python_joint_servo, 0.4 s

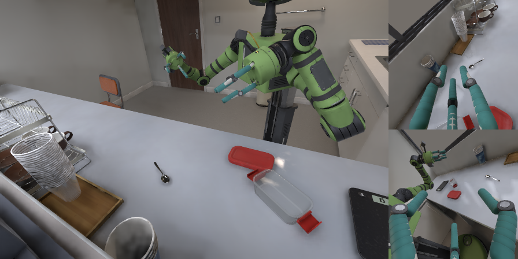R joints 41 25 -6 101 -70 88 -39, 467 -76 275, -4 99 -14, 100 3 -4, 102. L joints 11 64 39 134 -113 87 28, 452 395 331, 91 -1 -41, 1 -100 5, 30. Torso joints 728. Camera 634 810 526, -18 -80 -57, -95 28 -9
right.servo_j([0.719, 0.433, -0.101, 1.755, -1.221, 1.535, -0.678])
right.gripper.move(0.102)
left.servo_j([0.183, 1.122, 0.683, 2.343, -1.971, 1.514, 0.496])
left.gripper.move(0.030)
torso.move(0.728)

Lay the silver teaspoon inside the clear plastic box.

right.servo_j([0.719, 0.433, -0.101, 1.754, -1.221, 1.535, -0.679])
left.servo_j([0.140, 1.061, 0.321, 2.333, -2.307, 1.375, 0.632])
